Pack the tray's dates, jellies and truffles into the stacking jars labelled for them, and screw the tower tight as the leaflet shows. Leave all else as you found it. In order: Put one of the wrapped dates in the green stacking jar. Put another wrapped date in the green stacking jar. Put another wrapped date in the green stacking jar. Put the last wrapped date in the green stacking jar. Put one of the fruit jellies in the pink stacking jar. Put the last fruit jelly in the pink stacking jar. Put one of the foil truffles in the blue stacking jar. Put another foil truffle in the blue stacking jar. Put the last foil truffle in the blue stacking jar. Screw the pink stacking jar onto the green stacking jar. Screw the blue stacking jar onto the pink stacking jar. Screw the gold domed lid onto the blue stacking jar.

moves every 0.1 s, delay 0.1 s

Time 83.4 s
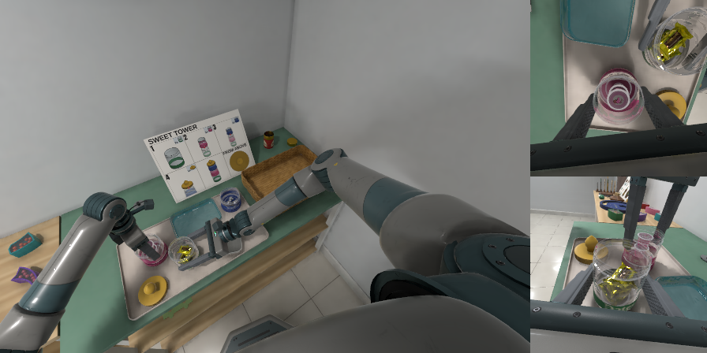C549 R427688315412537471468500595082e552609347 L401684319500600500575499434081e380635239

L501466499e492490510
L503450500501502500500e490485515
L506441499500504500500e484477520
L513438498500510499500e477465525
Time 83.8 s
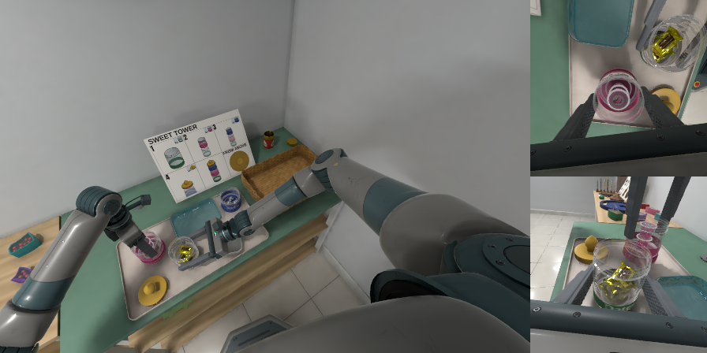C549 R427688315412537471468500595082e552609347 L401673319500600501574501433081e376631243

L521441497499516500500e471455528
L532454496499525500500e472452529
L543470495499533499500e478454530
L549487493499538499500e484458530
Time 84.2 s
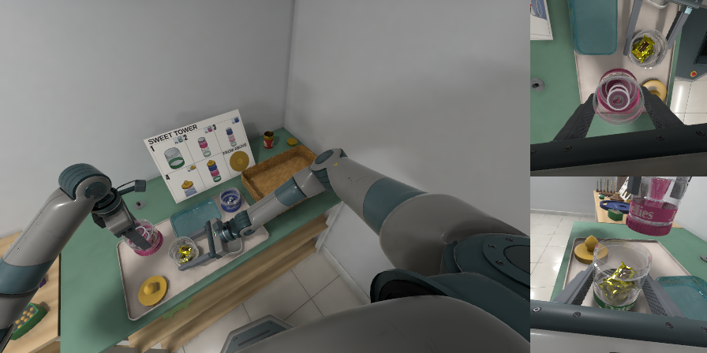C549 R427688315412537471468500595082e552609347 L409654319499600501558501419081e367616252

L551498493499539499500e489461530
L546506493499537499500e494466528
L540509495499533499500e500477524
L530510495499526499500e505490517
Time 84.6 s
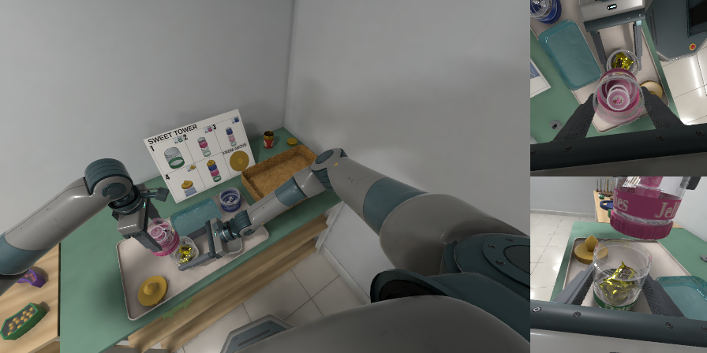C549 R427688315412537471468500595082e552609347 L425653317499600500517500401081e364603262

L522509497500519499500e507499511
L513506497500511499500
L507502499
hold
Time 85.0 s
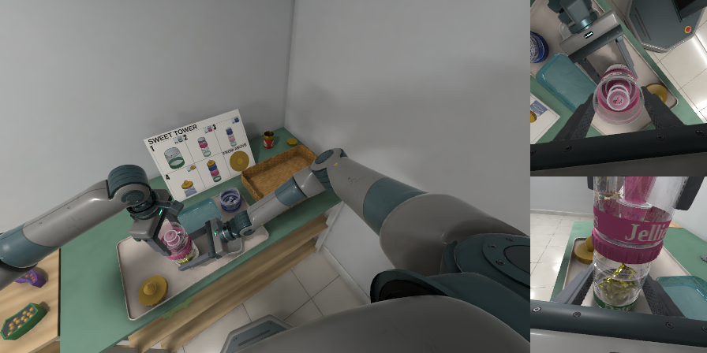C549 R427688315412537471468500595082e552609346 L432657316500600500495500400081e366603264

hold
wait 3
R502499500
hold
hold
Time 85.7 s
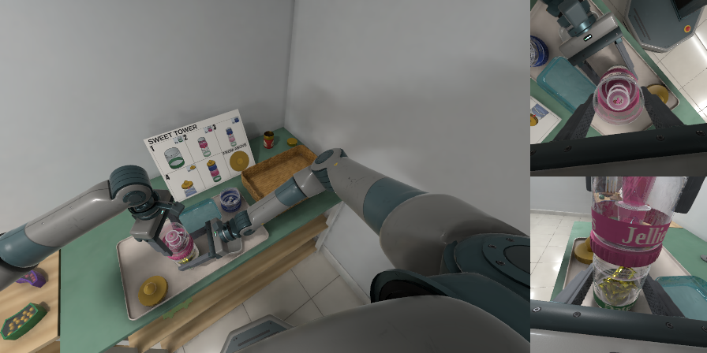C549 R427688315412537471468500595082e552609347 L432657316500600500495500400081e366603265

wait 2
L502499499
L502500500
L502502500
L501504500
L501505499
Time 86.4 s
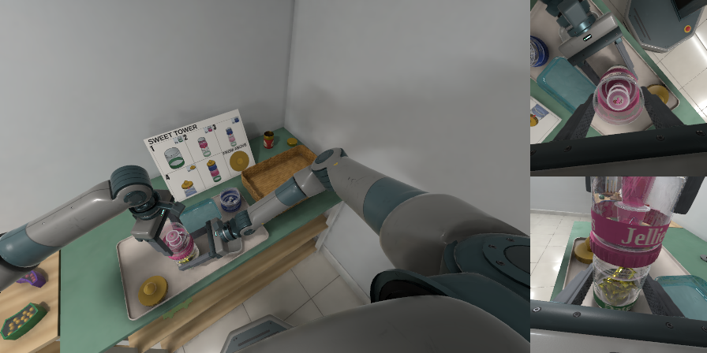C549 R427688315412537471468500595082e552609347 L432657316500600500495500400081e366604265

L501505499
L501505499
L501505499
L501499499
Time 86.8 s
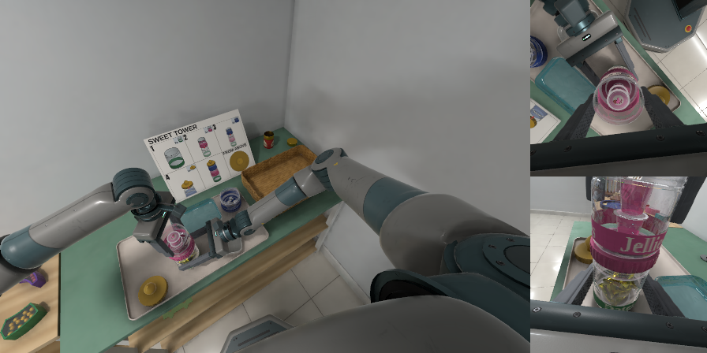C549 R427688315412537471468500595082e552609347 L432659316500600500495500400081e367605264

hold
hold
hold
hold
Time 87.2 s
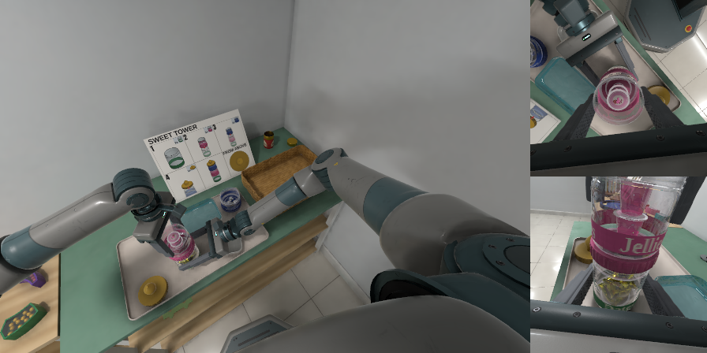C549 R427688315412537471468500595082e552609347 L432659316500600500495500400081e367605264

hold
hold
L501497499
L500496499
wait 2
L500501499
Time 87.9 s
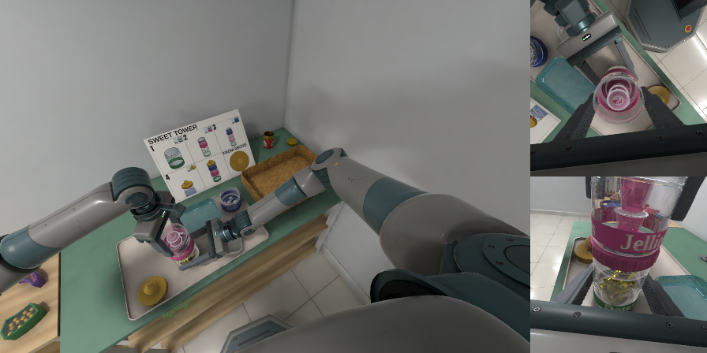C549 R427688315412537471468500595082e552609347 L432658316500600500495500400081e367604264

L500503499
L500505499
L501505499
L501506500
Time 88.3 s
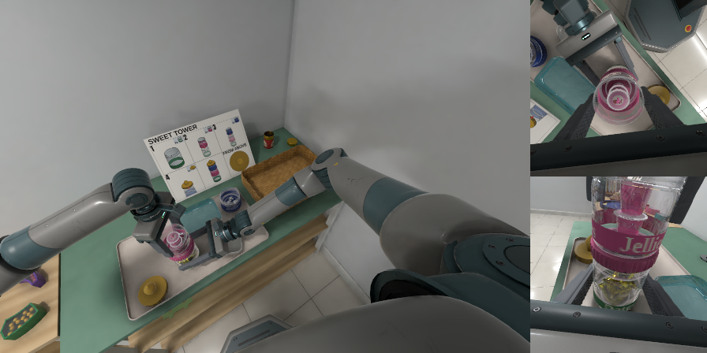C549 R427688315412537471468500595082e552609347 L432660316500600500495500400081e367605264

L501505500
hold
hold
L501499499
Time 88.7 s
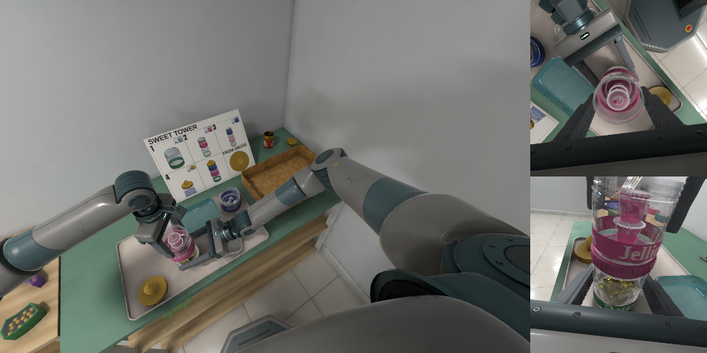C549 R427688315412537471468500595082e552609347 L432661316500600500495500400081e367606264

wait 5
L500500499501511500500
L500500499501524500500
L500500499501543500500
L501501500500556500500
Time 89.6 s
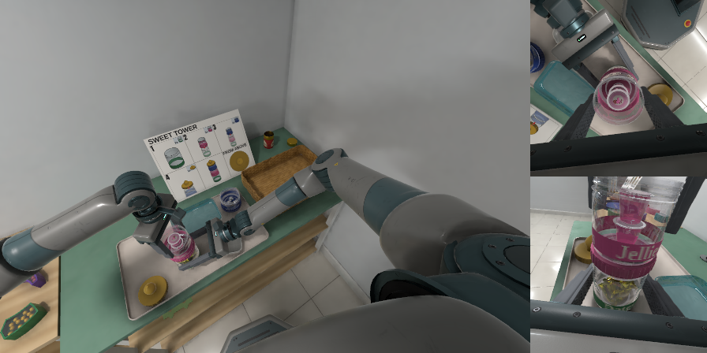C549 R427688315412537471468500595082e552609347 L432661316500600500478500402081e366604264

L501501500500564500500
L501501499500567500500e494480508
L500501499501568500500
L500501498500569500500
